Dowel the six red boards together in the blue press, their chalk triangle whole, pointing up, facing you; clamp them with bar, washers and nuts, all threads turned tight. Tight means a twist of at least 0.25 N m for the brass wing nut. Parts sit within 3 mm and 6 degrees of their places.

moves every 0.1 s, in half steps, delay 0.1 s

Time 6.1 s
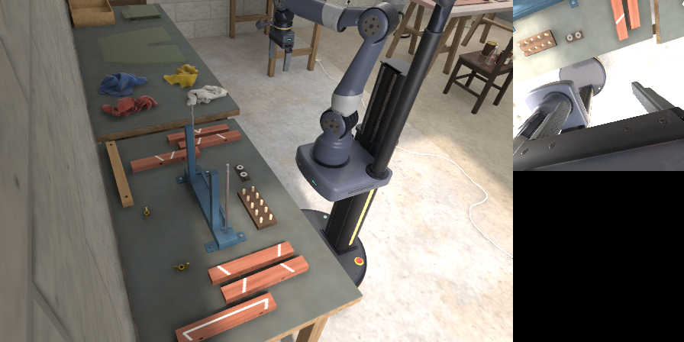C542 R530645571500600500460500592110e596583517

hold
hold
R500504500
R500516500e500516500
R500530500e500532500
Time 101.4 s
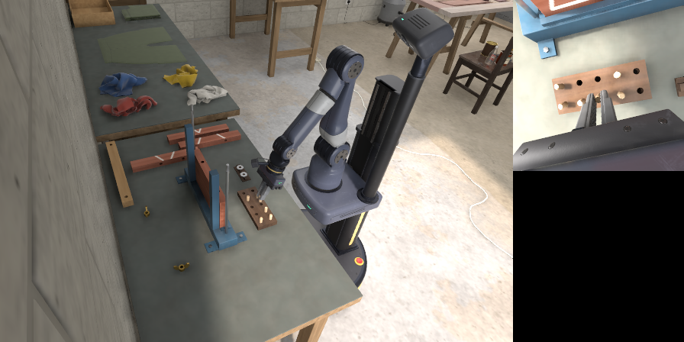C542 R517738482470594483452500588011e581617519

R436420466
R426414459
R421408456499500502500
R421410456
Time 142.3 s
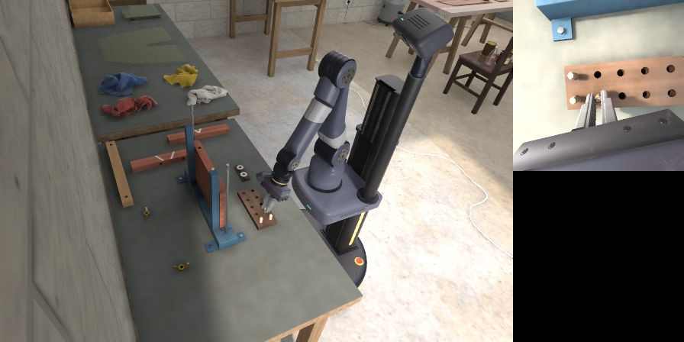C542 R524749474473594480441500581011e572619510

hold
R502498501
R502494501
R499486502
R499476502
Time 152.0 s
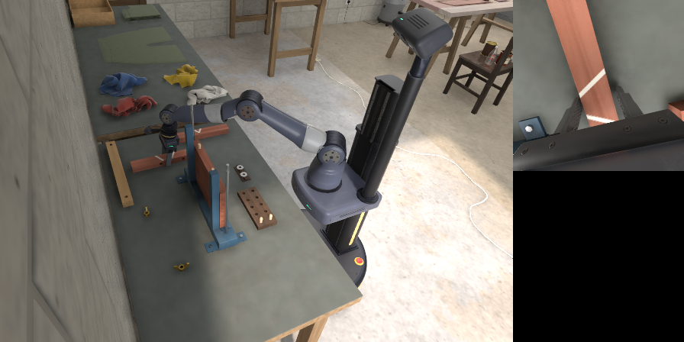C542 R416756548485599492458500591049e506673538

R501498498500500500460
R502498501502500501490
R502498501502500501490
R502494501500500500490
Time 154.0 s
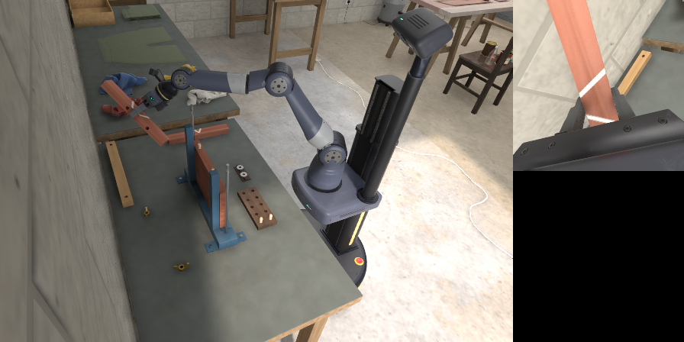C542 R400678523418557489520546587044e533636526

R563424415463518524500
R576444413462514521500
R587462414461512520500
R598474416456510519500
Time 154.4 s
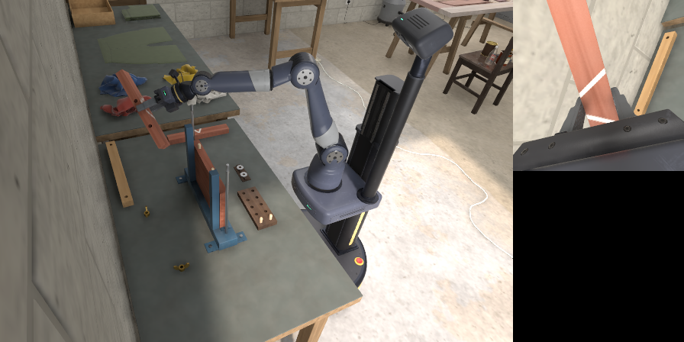C542 R415665504409538486519571567044e552624520

R600486420454506520500
R601498430455504518500
R600504439456502516500
R599508443454498515500
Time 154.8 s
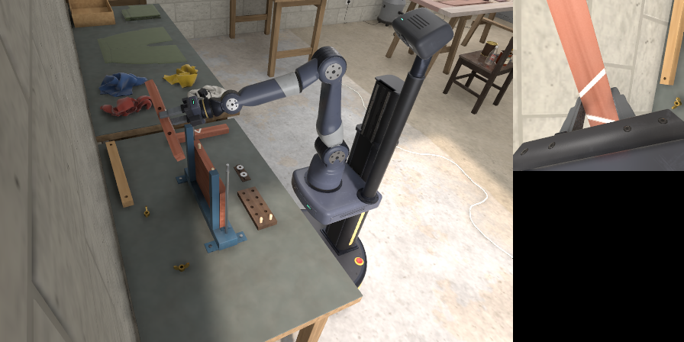C542 R437664489404520481511591539044e570618519

R605514449451496516500
R603520460452498514500
R582524477461498508500
R557526490472498506500
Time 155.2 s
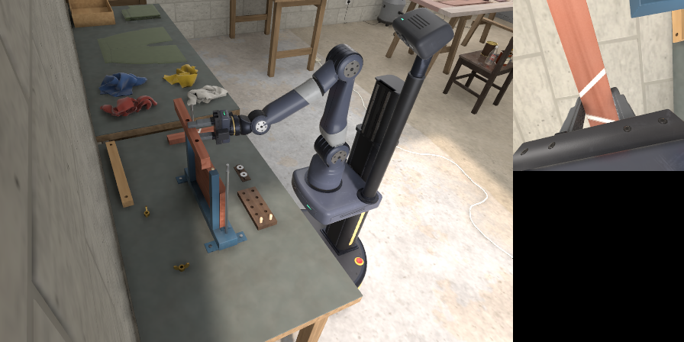C542 R458668481403503475501600506044e580617520

R528524497486500503500
R506520502
R496510502500500500500
hold
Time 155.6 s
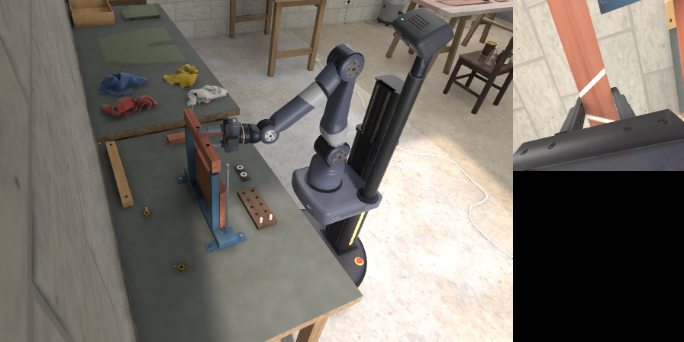C542 R462672480403500475500600500044e579617519

hold
R500498500
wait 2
R500504500
R500508500
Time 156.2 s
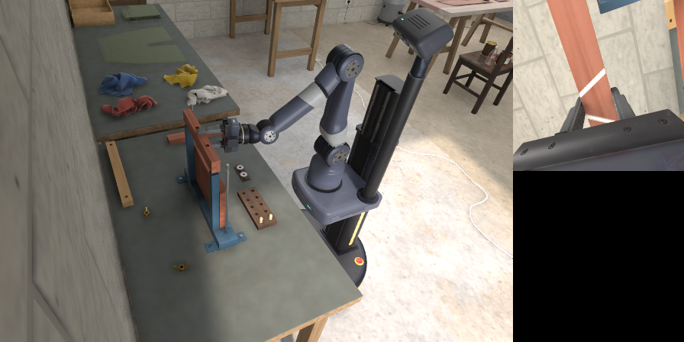C542 R462673480403500475500600500044e579617519

R498512499
R498512499
R500510500
R502506501
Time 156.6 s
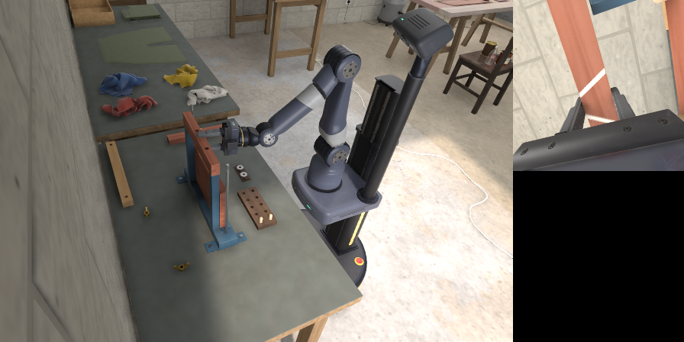C542 R462675480403500475500600500044e577617518

hold
R499500502
hold
hold
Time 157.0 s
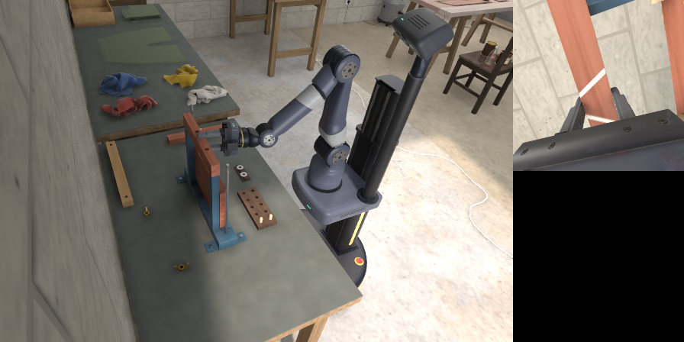C542 R462676480403500475500600500044e576617518

R502500501500500500511
hold
hold
hold
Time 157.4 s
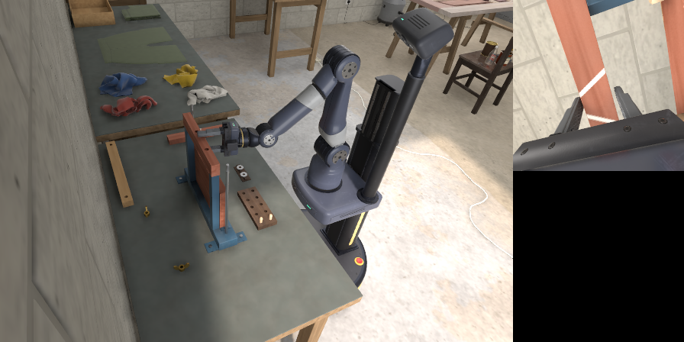C542 R462676480403500475500600500055e576617518

R502500501
R509498504
R520498506
R537498512
R542496513502498494500
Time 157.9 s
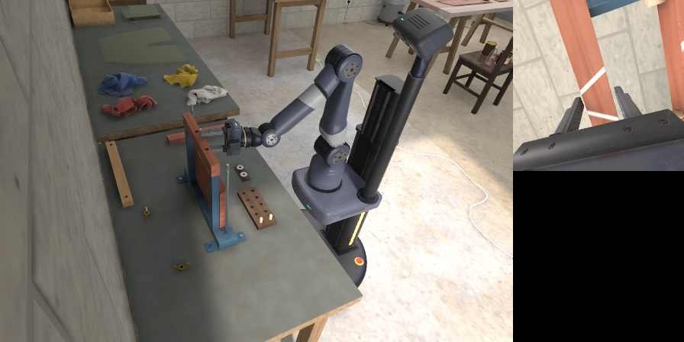C542 R466676481403500475500600500055e580617520

R526492508506494480500
R505490503510492466500
R493492500513490458500
R489494498516490453500
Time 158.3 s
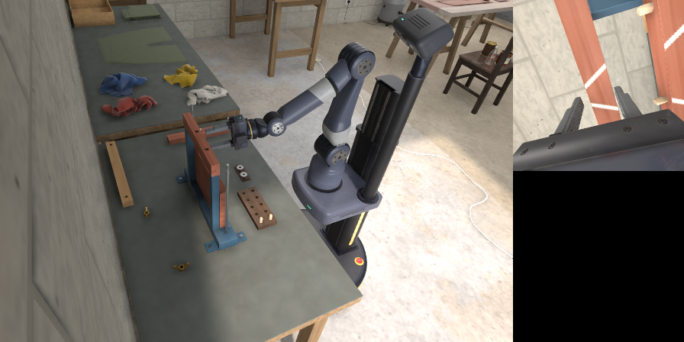C542 R469674481407523470522597507055e592616524

R489494498518492450500
R489494498520494448500
R490494501521494447500
R490494501521494447500
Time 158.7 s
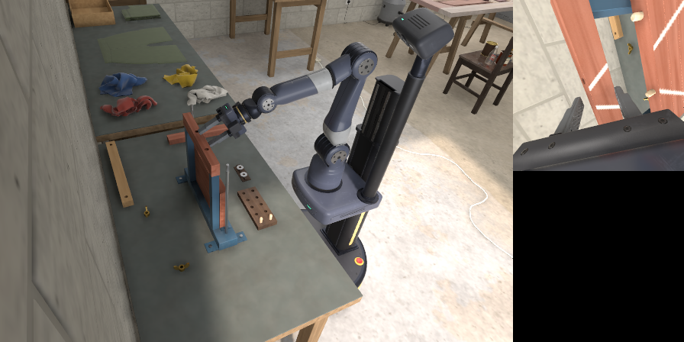C542 R466672481425559472555581522055e589616523

R491494499522496445500
R491494499523498443500
R494492498523498443500
R494492498523496443500
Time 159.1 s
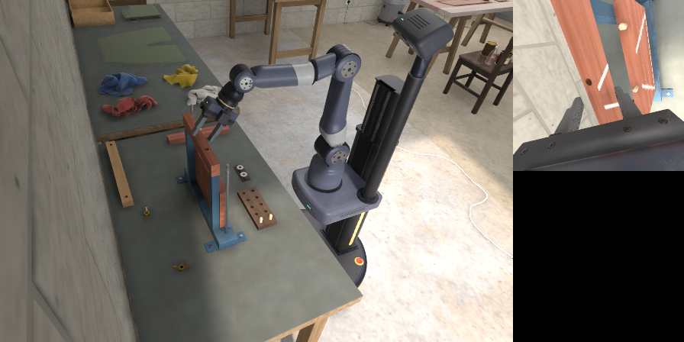C542 R464671480456588482581547534055e571618517

R495494497521496447500
R497496498521498449500
R503498499520498455500
R504506501516498465500
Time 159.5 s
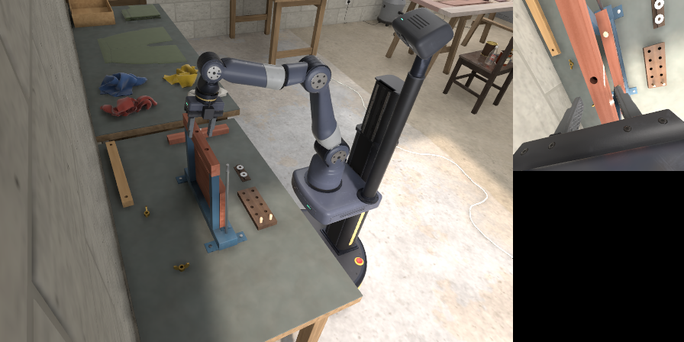C542 R464670480491600497591509541055e548627509

R503530499508500481500
R502544501
R503536502
R502520501
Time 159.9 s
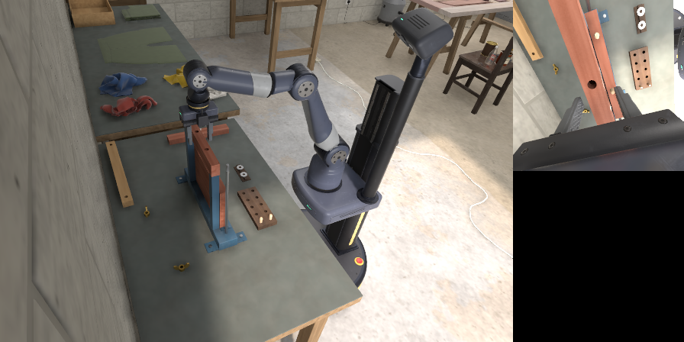C542 R464677480500600500591500541055e544630507

R502508501
hold
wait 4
R501500503
hold
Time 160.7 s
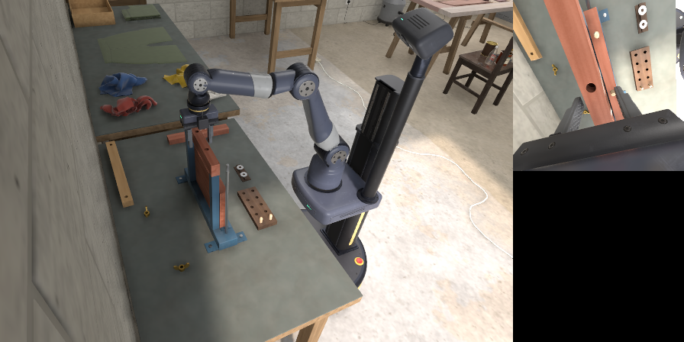C542 R464678480500600500591500541055e544630508

hold
hold
R502498501500500500460
R502498501500500500460
R502498501500500500460
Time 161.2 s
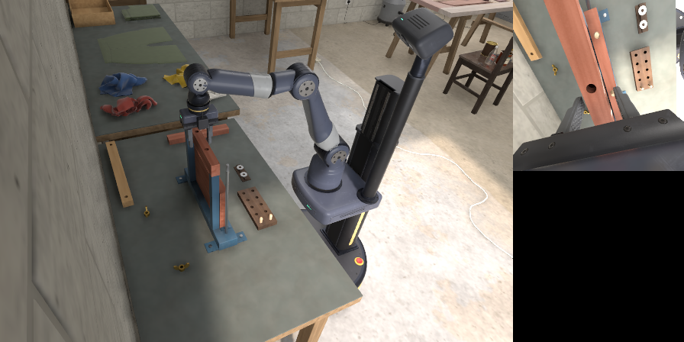C542 R464678480500600500591500541043e544630508

R502498501500500500460
R502500501500500500466
hold
R501498503
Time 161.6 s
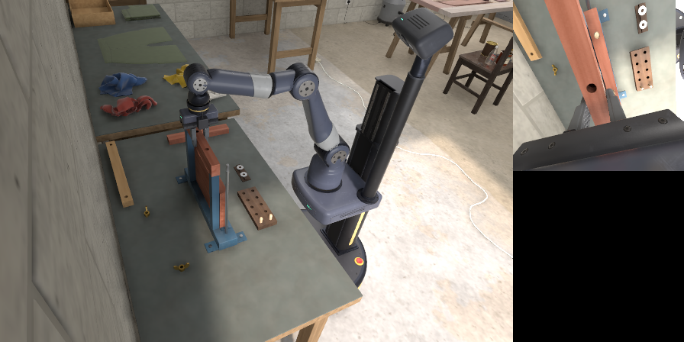C542 R464678480500600500591500541028e544630508

R501492503
R505488503
R516484508
R529486514
R545492522
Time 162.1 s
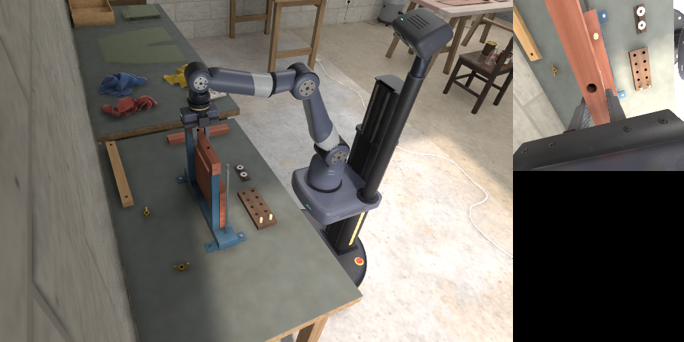C542 R466676481500600500591500541028e547628509

R548508522
R527536513
R503558502
R492560497
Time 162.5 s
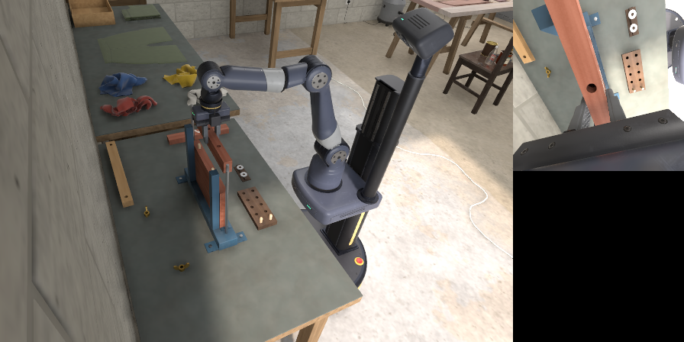C542 R473681484500600500591500541028e553624511

R494550498
R497534498
R498518499
R500506500
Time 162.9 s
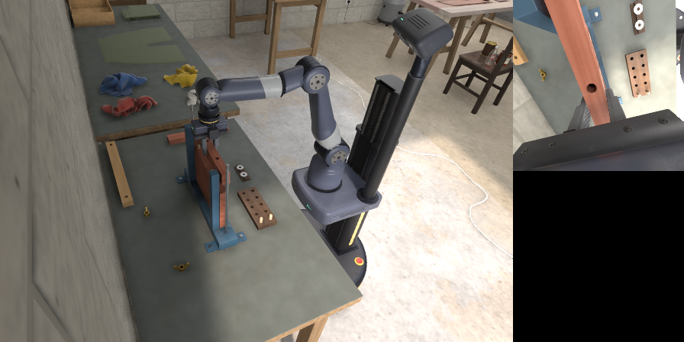C542 R471691483500600500591500541028e552625511

hold
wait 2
R502498501
R498500499
R497502498500498500500
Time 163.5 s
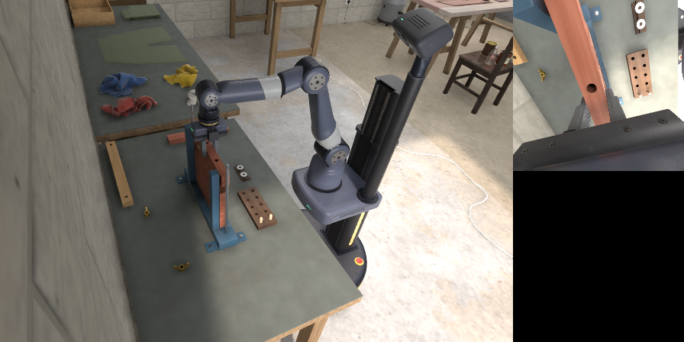C542 R471692483500600500591500541028e552625510

R495504497
R497506498
R499508502
R501510503
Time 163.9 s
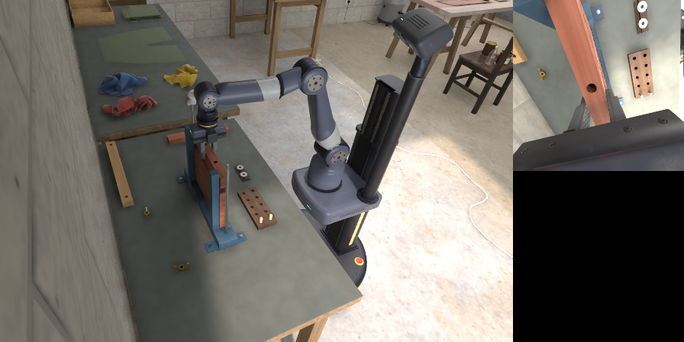C542 R470694483500600500591500541028e551626510

R502510501
R502508501
R500508500
R499508502
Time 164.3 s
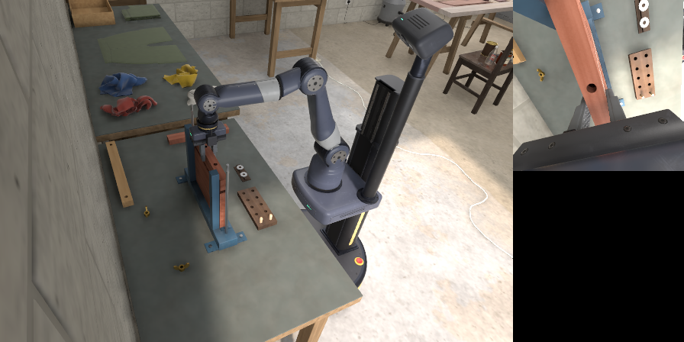C542 R470696483500600500591500541028e550626510

R502510501
R502508501
R502504501
hold
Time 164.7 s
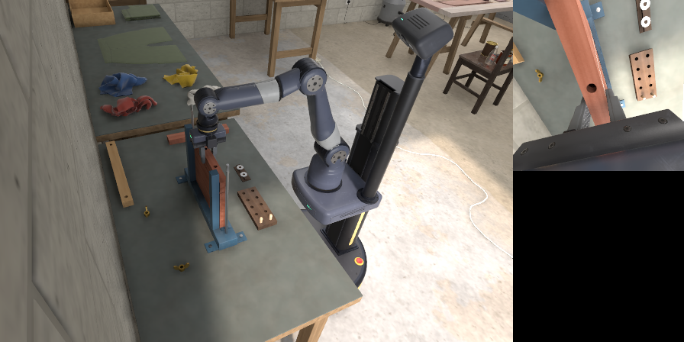C542 R470698483500600500591500541028e550626510

R501500503
hold
hold
hold
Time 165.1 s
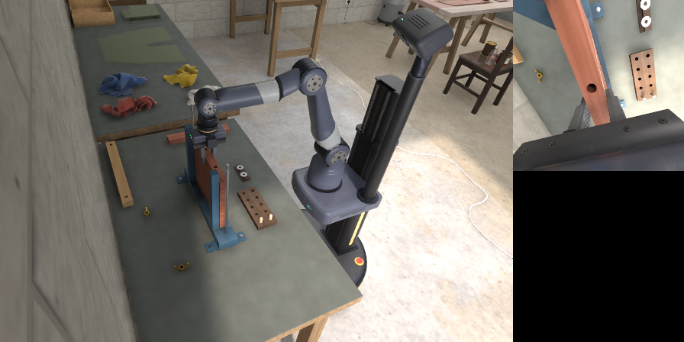C542 R470698483500600500591500541028e550626510

R500500500500500500510
R500500500500500500508
hold
hold
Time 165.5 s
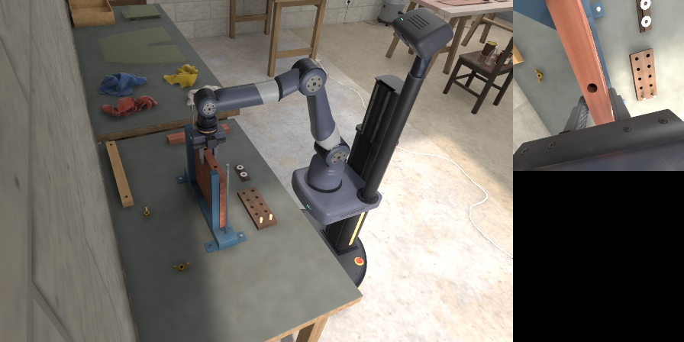C542 R470699483500600500591500541036e550626510

hold
R502494501
R502486501
R502472501
R502458501
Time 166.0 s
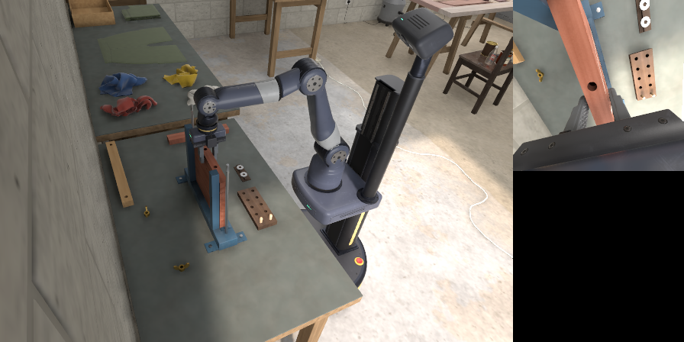C542 R470696483500600500591500541036e550626510

R506446502499496502500
R514442500499488502500
R538460496501470506500
R564490489502446511500
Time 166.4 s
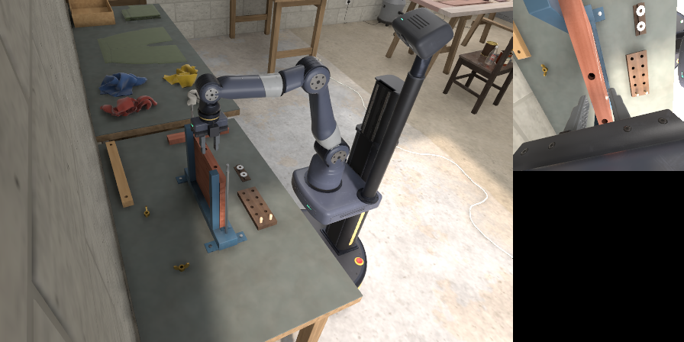C542 R473685482498600500586502551036e555624511

R581520482503430514500
R585544477503424514500
R578566472503426514500
R570582469501428513500
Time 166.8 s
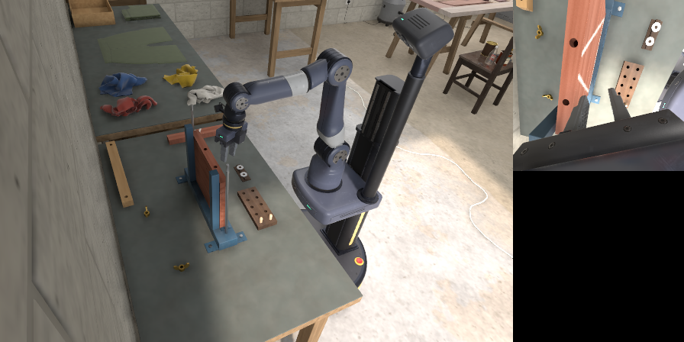C542 R491694477487599498546508588036e573618515

R562592467502428511500
R559598465502428511500
R559602465503430514500
R559606465502430516500
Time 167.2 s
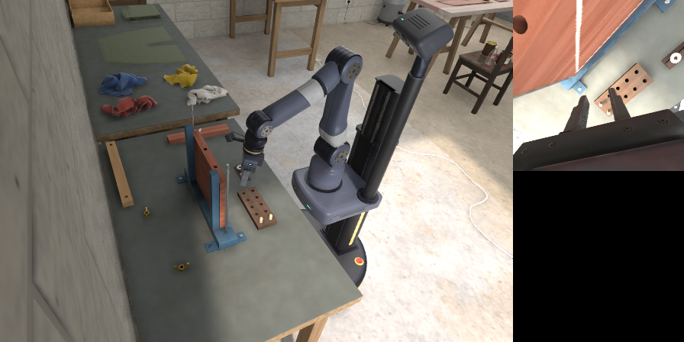C542 R504715469480598492494507600036e578617516

R560604467501428517500
R557600471499430516500
R552594475500440514500
R541580481500452514500
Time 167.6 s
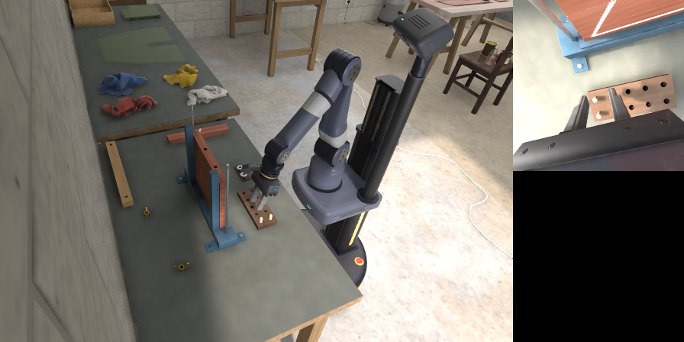C542 R516737463475595481446503584036e575618511

R524562489501470510500
R509546497
R500530500498498499500
R499520502
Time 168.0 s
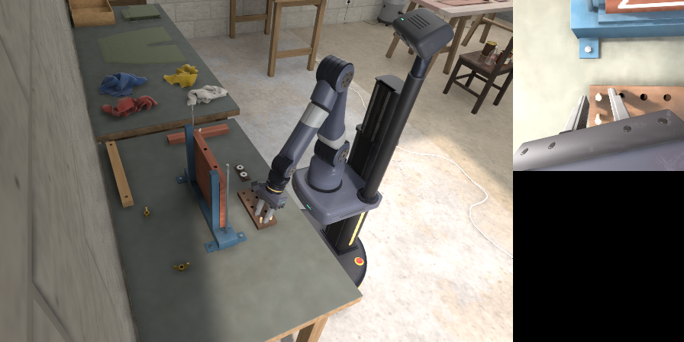C542 R519748461474594478435500576036e568621504

hold
R502502501
hold
hold
R499498502500500500464
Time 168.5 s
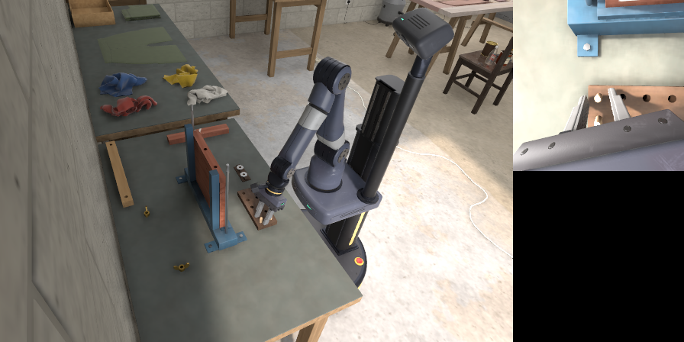C542 R520750461474594478435500576036e567621504

hold
hold
hold
hold
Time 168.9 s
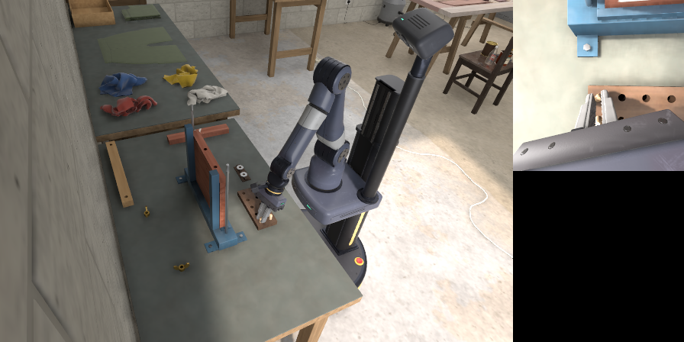C542 R519750461474594478435500576011e567621504

hold
hold
R502496501
R500492500
R500482500
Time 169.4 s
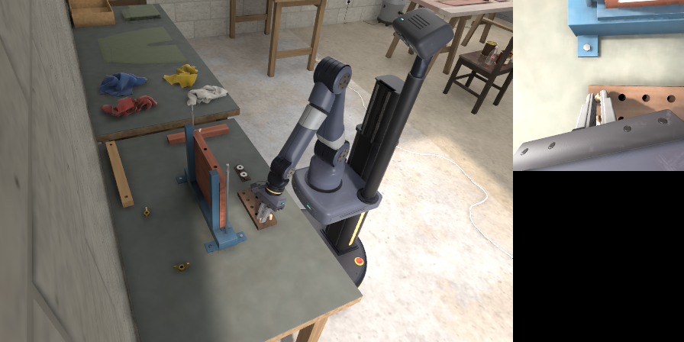C542 R519749461474594478435500576010e568621504

R499470502
R493452503
R483436503503504499500
R471420505503506499500
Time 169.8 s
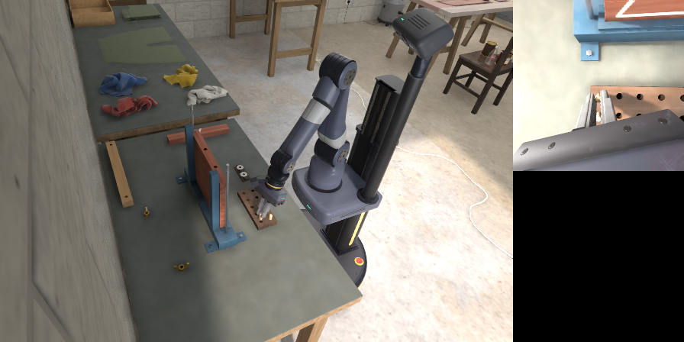C542 R518739461474594478436500576010e574618510

R457406508501508498500
R450394510501508498500
R446388513503508499500
R445386514502510501500
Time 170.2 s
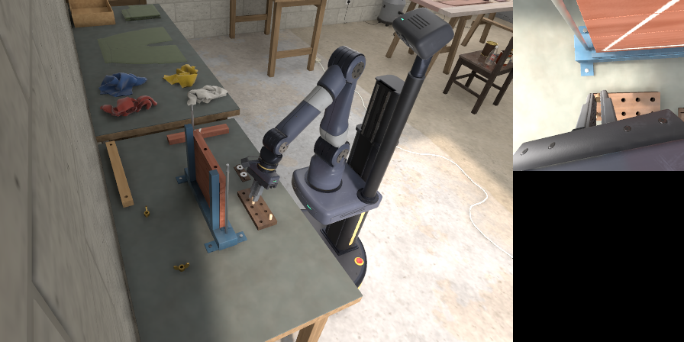C542 R508717463474595481440500580010e582617518

R442384515500510500500
R440388516499510502500
R435388515499510502500
R429402511499510502500
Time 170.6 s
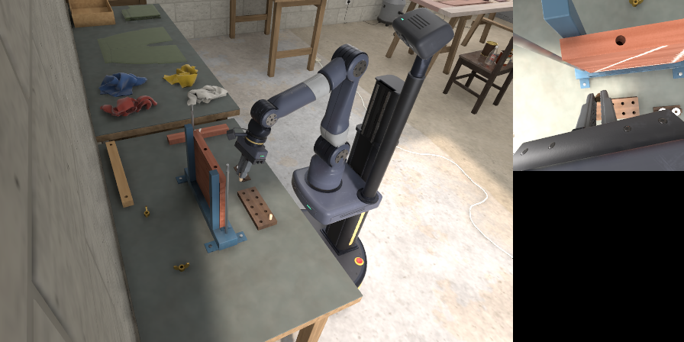C542 R495692466472594482446500584010e582617519

R422422506498508503500
R425456501499508502500
R436484499
R461506498502504501500
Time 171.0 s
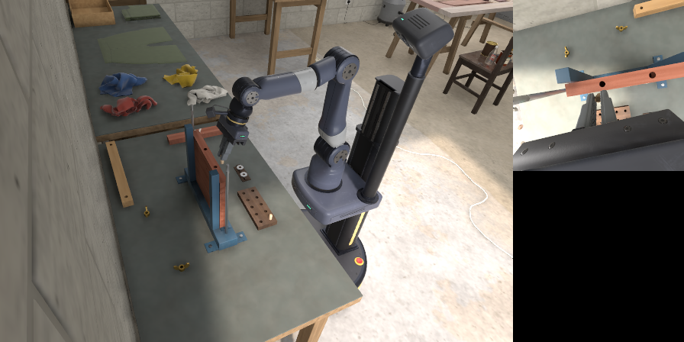C542 R479681467471594483450500587010e573618515

R483512501501502503500
R497508501499500502500
R502504501
hold
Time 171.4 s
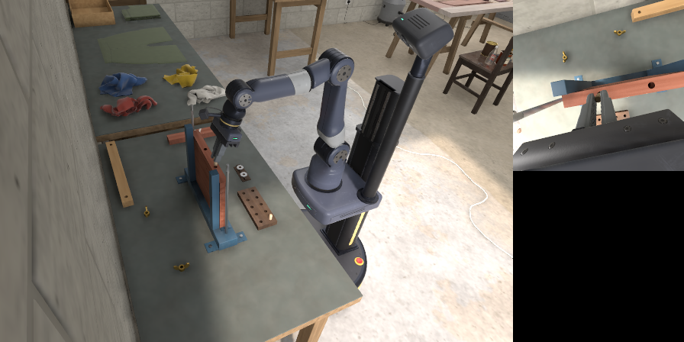C542 R477683467470594483451500587010e571619514

hold
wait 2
R499504502
R499508502
R499512502
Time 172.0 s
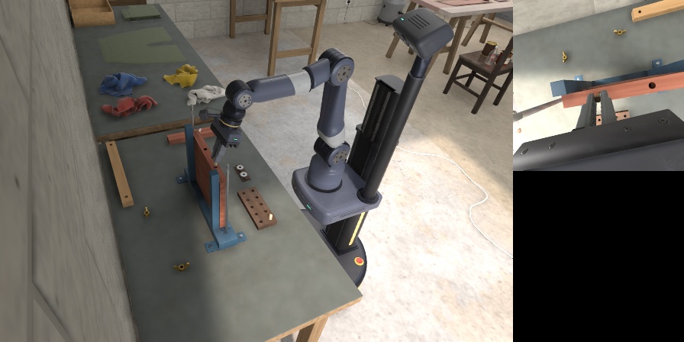C542 R477684467470594483451500587010e571619514

R502512501
R502510501
R500510500
R499510502
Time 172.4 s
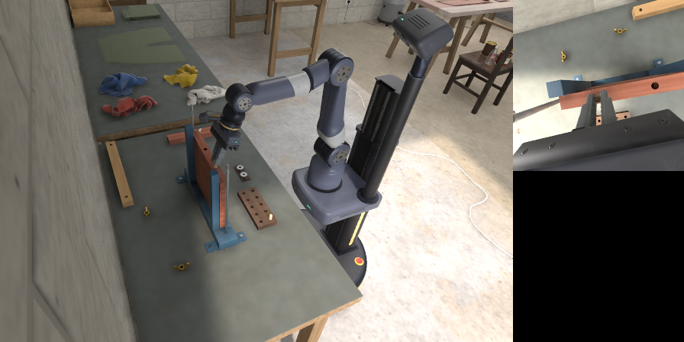C542 R477686466470594483451500587010e570619514

R501510503
R502510501
R502510501
R500508500
